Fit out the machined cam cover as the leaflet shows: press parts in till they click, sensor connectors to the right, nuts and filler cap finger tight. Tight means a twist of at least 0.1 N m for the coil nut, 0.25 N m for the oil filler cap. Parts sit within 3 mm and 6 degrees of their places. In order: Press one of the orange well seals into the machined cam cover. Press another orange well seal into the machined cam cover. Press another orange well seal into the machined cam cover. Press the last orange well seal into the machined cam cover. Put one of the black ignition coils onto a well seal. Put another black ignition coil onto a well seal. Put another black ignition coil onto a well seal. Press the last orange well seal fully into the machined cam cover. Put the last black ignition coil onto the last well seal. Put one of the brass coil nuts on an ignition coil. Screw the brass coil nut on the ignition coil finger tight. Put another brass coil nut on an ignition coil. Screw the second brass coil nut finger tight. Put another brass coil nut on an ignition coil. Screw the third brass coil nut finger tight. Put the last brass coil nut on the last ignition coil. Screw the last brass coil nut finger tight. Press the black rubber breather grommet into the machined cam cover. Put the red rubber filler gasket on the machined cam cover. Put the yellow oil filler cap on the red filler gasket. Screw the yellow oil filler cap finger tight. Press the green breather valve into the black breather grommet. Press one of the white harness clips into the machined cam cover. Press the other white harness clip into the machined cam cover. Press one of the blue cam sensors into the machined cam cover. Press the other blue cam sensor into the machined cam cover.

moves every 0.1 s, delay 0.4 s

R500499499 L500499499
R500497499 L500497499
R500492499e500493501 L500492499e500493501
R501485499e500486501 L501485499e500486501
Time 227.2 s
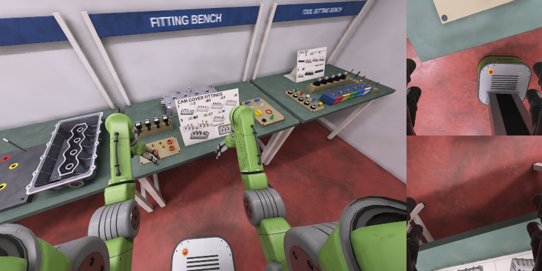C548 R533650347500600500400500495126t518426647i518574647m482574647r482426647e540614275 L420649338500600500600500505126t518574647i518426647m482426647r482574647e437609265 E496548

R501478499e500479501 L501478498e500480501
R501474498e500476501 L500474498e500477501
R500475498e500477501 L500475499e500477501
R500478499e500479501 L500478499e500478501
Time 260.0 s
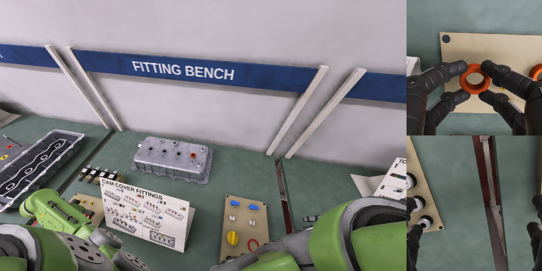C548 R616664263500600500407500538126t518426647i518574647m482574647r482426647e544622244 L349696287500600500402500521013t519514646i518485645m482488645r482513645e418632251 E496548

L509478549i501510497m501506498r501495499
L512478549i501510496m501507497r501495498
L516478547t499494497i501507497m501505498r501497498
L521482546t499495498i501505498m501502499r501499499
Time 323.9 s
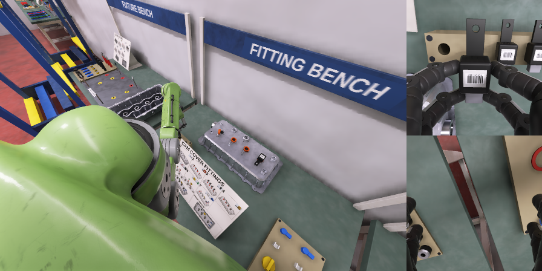C553 R608662174500600500456500590126t518426647i518574647m482574647r482426647e541619207 L458664388499600500431500572027t518522646i518478646m482484644r482516645e461612312 E538553

L548490487
L549490487
L549491487500500499500
L549492487
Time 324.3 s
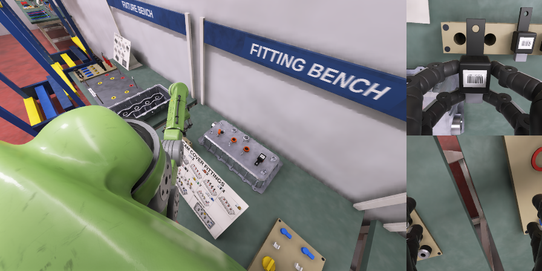C553 R608662174500600500456500590126t518426647i518574647m482574647r482426647e542619207 L469661385499600500431500572027t518522646i518478646m482484644r482516645e465611309 E538553

L549494487
L550494486
L549495487
L549496487
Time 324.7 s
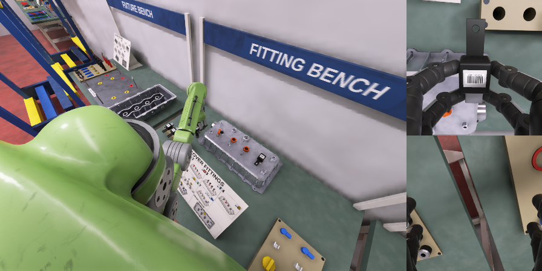C553 R608662174500600500456500590126t518426647i518574647m482574647r482426647e541619207 L491658380499600500431499572027t518522646i518478646m482484644r482516645e471608306 E538553

L549496487
L549496487t500476488i500535482m500525488r500474487
L549497487
L550498487
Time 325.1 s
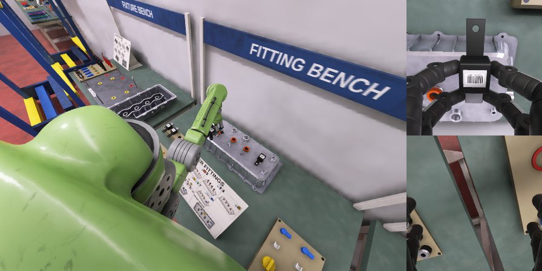C553 R608662174500600500456500590126t518426647i518574647m482574647r482426647e541619207 L513656374499600500431499572027t518522646i518478646m482484644r482516645e479606305 E538553

L549501486
L548503487
L547504487
L544504488
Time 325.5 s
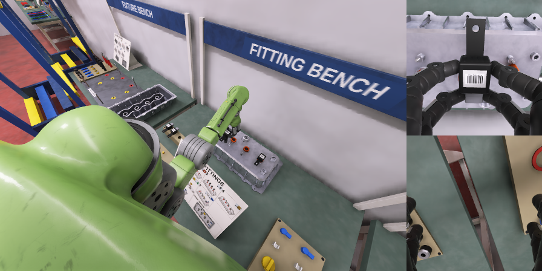C553 R608662174500600500456500590126t518426647i518574647m482574647r482426647e541619207 L535655368499600500431499572027t518522645i518478646m482484645r482516645e489603306 E538553

Re500499500 L535503490e522499504
Re500498500 L524502494e516503503
L511500497
hold
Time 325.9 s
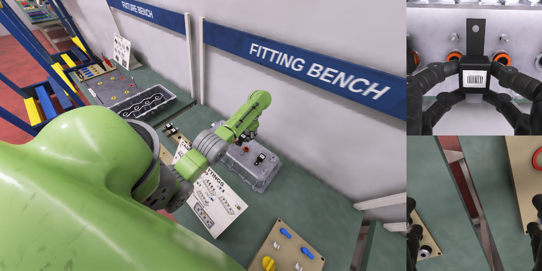C553 R608662174500600500456500590126t518426647i518574647m482574647r482426647e541619207 L557657362499600500431500572027t518522645i518478646m482484645r482516645e500600308 E538553

hold
L498499499
hold
hold
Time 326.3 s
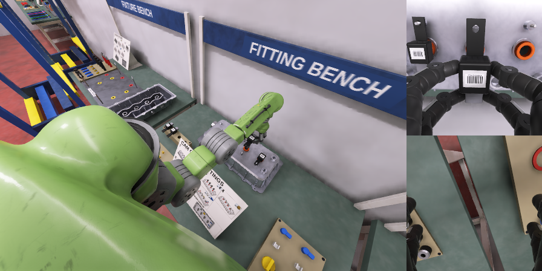C553 R608661174500600500456500590126t518426647i518574647m482574647r482426647e540617207 L566657360499600500431499572027t518522645i518478646m482484645r482516645e507598309 E538553

L499499500
L498499500
hold
L498499500
hold
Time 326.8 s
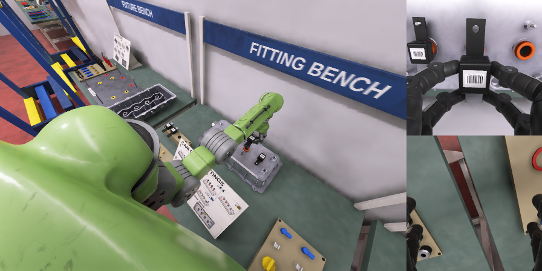C553 R608661174500600500456500590126t518426647i518574647m482574647r482426647e541618207 L566657360500600500431500572027t518522645i518478646m482484645r482516645e508599309 E538553

hold
L498504499
L498510499500499500500
L498513500i500536481m500524489r500475488
L499513500
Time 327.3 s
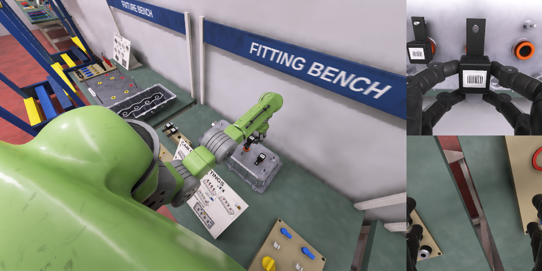C553 R608661174500600500456500590126t518426647i518574647m482574647r482426647e541618207 L566658360500600500431500572027t518522645i518478646m482484645r482516645e508599309 E538553

L499518499e500504500
L499523499
L498524499
L498520500
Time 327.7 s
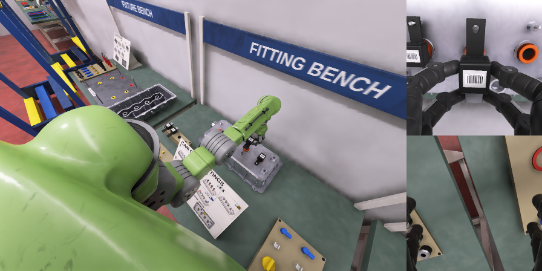C553 R608661174500600500456500590126t518426647i518574647m482574647r482426647e541618207 L565662360500600500430500572027t518522645i518478646m482484645r482516645e507601309 E538553

L499515500
L499511499
L499509499
L499508499
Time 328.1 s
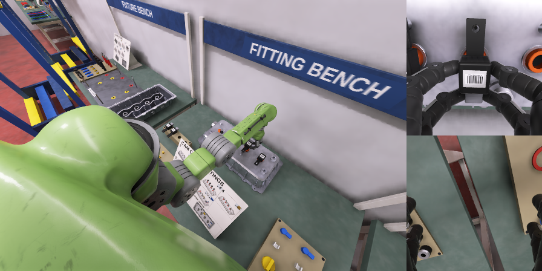C553 R608661174500600500456500590126t518426647i518574647m482574647r482426647e541618207 L565673360500600500430500572027t518522645i518478646m482484645r482516645e508604309 E538553

L499504500
hold
L498502500
hold
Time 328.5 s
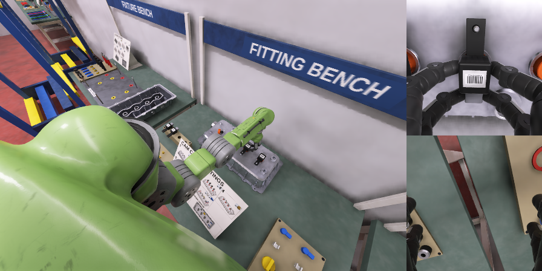C553 R608661174500600500456500590126t518426647i518574647m482574647r482426647e541618207 L565679360500600500430500572027t518522645i518478646m482484645r482516645e508607309 E538553

hold
L499500499
Lt500481492i500528487m500519492r500481492
L499499500t500493498i500510497m500507498r500493498
Lt500501500i500499500m500499500r500501500
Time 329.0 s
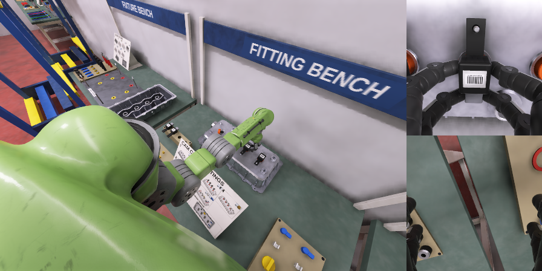C553 R608661175500600500456500590126t518426647i518574647m482574647r482426647e541618208 L566679360500600500431500572027t518522645i518479646m482484645r482516645e508607310 E538553

Lt500501500m500499500r500501500
Lt500501500i500499500m500499500r500501500
Lt500502500i500499500m500498500r500502500
Lt500506500i500494500m500492500r500508500
Lt500507501i500493501m500489501r500511501
Lt500505501i500495500
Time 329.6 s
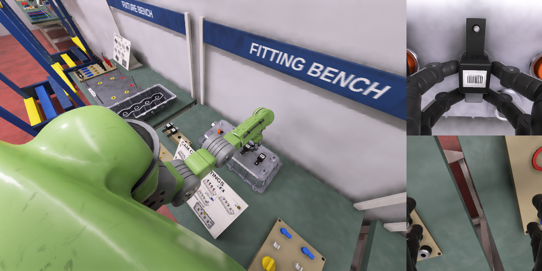C553 R608661174500600500456500590126t518426647i518574647m482574647r482426647e541618207 L566679360500600500430500572032t518524645i518476646m482482645r482518645e508607309 E538553

Lt500501501i500498500
hold
Lr500502500
Lm500499500
hold
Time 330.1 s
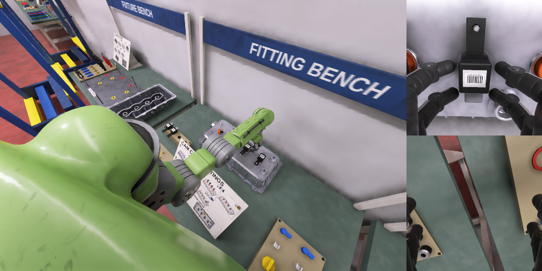C553 R608661174500600500456500590126t518426647i518574647m482574647r482426647e541618207 L566679360500600500430500572045t518531646i518470647m482472646r482528646e508607309 E538553

hold
L497489500t500498500i500502500m500502500r500498500e499491500
L493479501t500493498i500510498m500510498r500490498e496490499
L479479505t500498500i500502500m500502500r500498500
L463487509m500499501
L453491514t500503501i500496501
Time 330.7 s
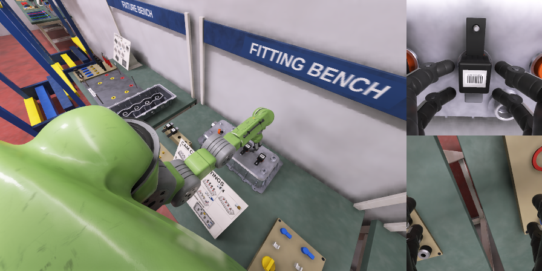C553 R608661174500600500456500590126t518426647i518574647m482574647r482426647e541618207 L565679360500600500431500572044t518530647i518470646m482470646r482531646e508607309 E538553

L448495516
L446498517m500499500
L446498517
L446497516
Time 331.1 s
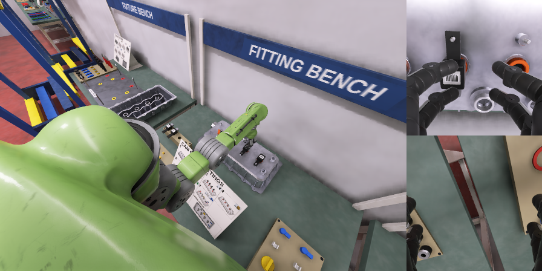C553 R608663174500600500456500590126t518426647i518574647m482574647r482426647e540619207 L555672363500600500431500572038t518527646i518473646m482473646r482527646e502607308 E538553

L447498515
L447499515500499501500
L447499516
L447500516
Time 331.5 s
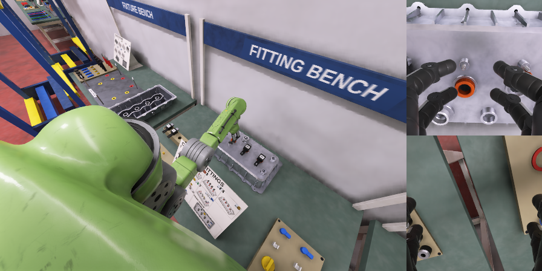C553 R608663174500600500456500590126t518426647i518574647m482574647r482426647e541619207 L532671371501600500431500572041t518529647i518472646m482472647r482528646e490610307 E538553

L447501516
L447502516
L447503516
L447504515
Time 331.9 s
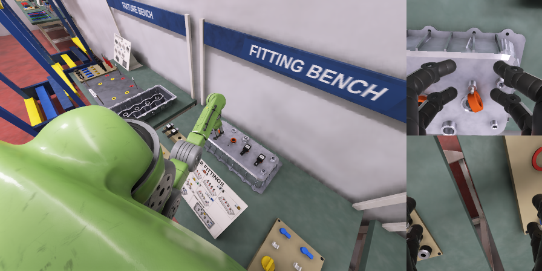C553 R608663174500600500456500590126t518426647i518574647m482574647r482426647e541619207 L509671379500600500430500571041t518529647i518472646m482472647r482528646e480612308 E538553

L447505515
L448505516
L448506516
L449506515
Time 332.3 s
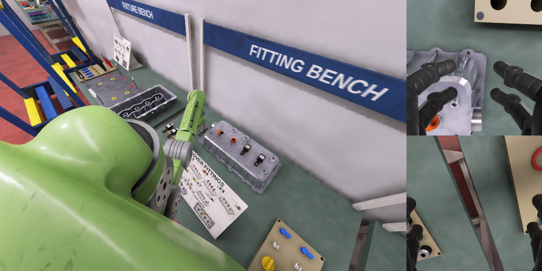C553 R608663174500600500456500590126t518426647i518574647m482574647r482426647e541619207 L485672387500600500430501571041t518529647i518472646m482472647r482528646e472613311 E538553

L451506514501499501500
L461505511
L473503507
L486501503
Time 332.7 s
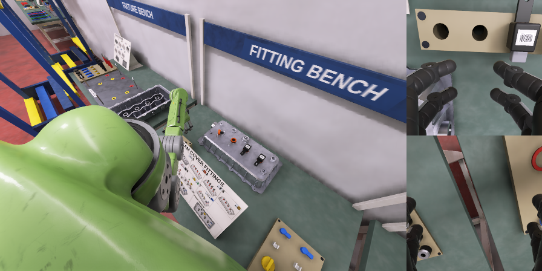C553 R608663174500600500456500590126t518426647i518574647m482574647r482426647e541619207 L462675394500600499430501571041t518529647i518472646m482472647r482528646e464613317 E538553

hold
hold
hold
L500499499500500500500
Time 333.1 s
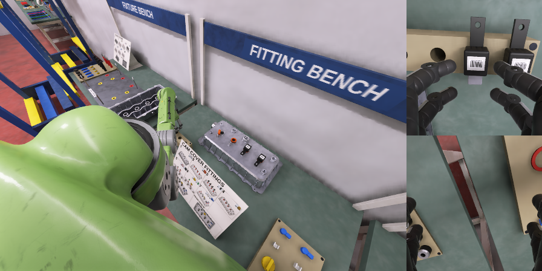C553 R608663174500600500456500590126t518426647i518574647m482574647r482426647e541619207 L447677399500600500429500571041t518529647i518472646m482472647r482528646e457612322 E538553

hold
L500503499
L501509499500502500500
L501513498
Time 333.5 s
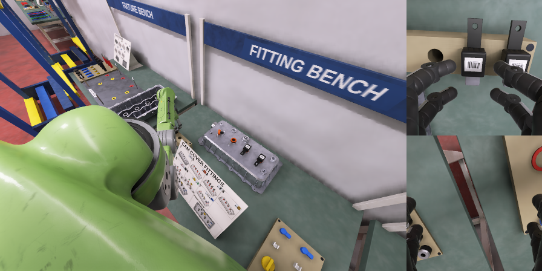C553 R608663174500600500456500590126t518426647i518574647m482574647r482426647e541619207 L447677399500600500429500571041t518529647i518472646m482472647r482528646e456612323 E538553

L501516499
L501516499500501500500
L500511499
L500506498
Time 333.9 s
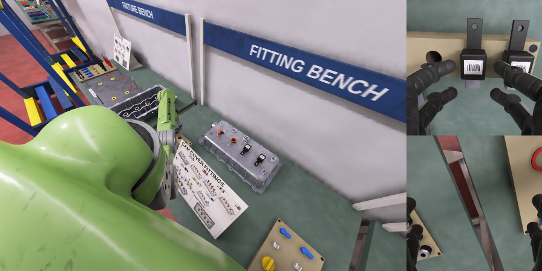C553 R608663174500600500456500590126t518426647i518574647m482574647r482426647e541619207 L447680399500600500431500572041t518529647i518472646m482472647r482528646e457613323 E538553

L500502498501500500500
hold
hold
Lt500495500i500505500m500506500r500495500
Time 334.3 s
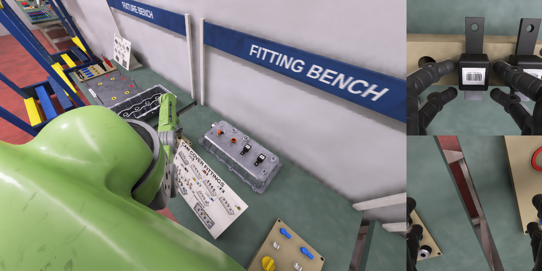C553 R608663174500600500456500590126t518426647i518574647m482574647r482426647e541619207 L447687399500600499431500573041t518529647i518472646m482472647r482528646e457615323 E538553

L500499499t500489500i500511500m500511500r500490500
Lt500488500i500512500m500512500r500489500
Lt500499499i500503499m500503499r500498499
Lt500490495i500517493m500513494r500488495
Lt500480490i500530485m500525487r500476488
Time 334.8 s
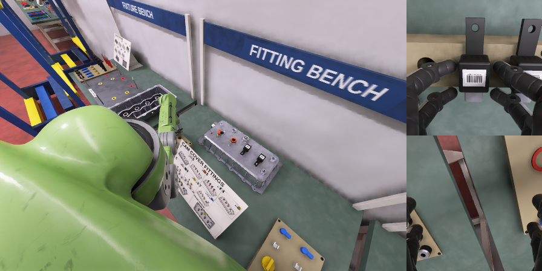C553 R608663174500600500456500590126t518426647i518574647m482574647r482426647e541619207 L447687399500600500431500573039t518528647i518472646m482473647r482527646e457616323 E538553

Lt500475488i500535482m500530484r500471485
Li500534483m500527486
L500495499t500476489
L500489499r500474487
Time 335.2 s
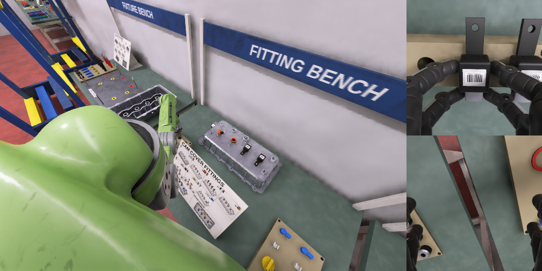C553 R608663174500600500456500590126t518426647i518574647m482574647r482426647e541619207 L447687399500600500431500573030t518523646i518477647m482483645r482518645e457616323 E538553

L500481499
L500473498
L500466498
L500463499
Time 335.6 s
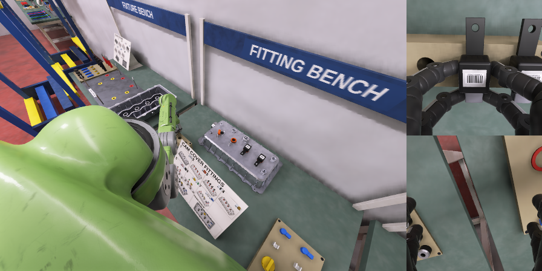C553 R608663174500600500456500590126t518426647i518574647m482574647r482426647e541619207 L447687399500600500431500573027t518522645i518478646m482484644r482516644e457616323 E538553

L500467499
L500474499
L500483499
hold
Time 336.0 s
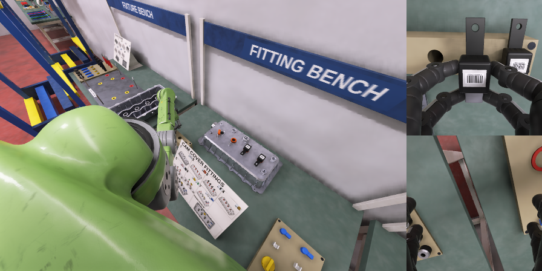C553 R608663174500600500456500590126t518426647i518574647m482574647r482426647e541619207 L447676399500600500431500573027t518522646i518478646m482484644r482516644e457612322 E538553

hold
hold
hold
L500498498
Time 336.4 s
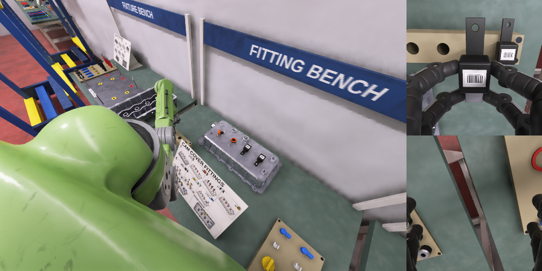C553 R608663174500600500456500590126t518426647i518574647m482574647r482426647e541619207 L447665399500600500431500573027t518522646i518478646m482484644r482516644e457607322 E538553

L501497497
hold
hold
hold
L511496497
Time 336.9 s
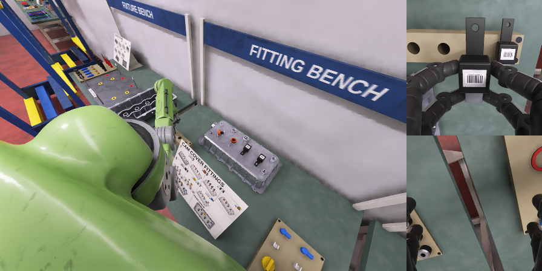C553 R608663174500600500456500590126t518426647i518574647m482574647r482426647e541619207 L447665399500600500431500573027t518522646i518478646m482484644r482516644e457607322 E538553

L523494494
L536491492
L546489490
L551489489
